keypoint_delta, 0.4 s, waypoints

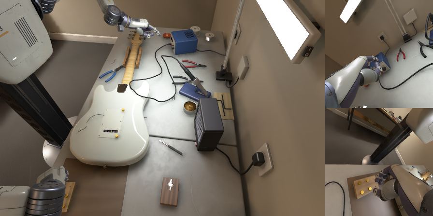R -336 639 152, 0 100 1, -66 0 75, 17, tips 15 31 124, 24 63 125, 6 63 125, -10 40 66, -22 39 59. L -79 578 938, 36 93 9, -90 37 -22, 0, tips 33 -78 94, 29 -110 121, 5 -40 64, -10 -37 59, -22 -37 54. Base. Camera 716, 0 79 61, 100 0 0

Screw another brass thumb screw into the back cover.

R500514497498499501504500494t500500500i500500500m500501500r500500500l500500499 L500500501501501498501500498t500500500i500500500m500500500r500500500l500500500 B500500500
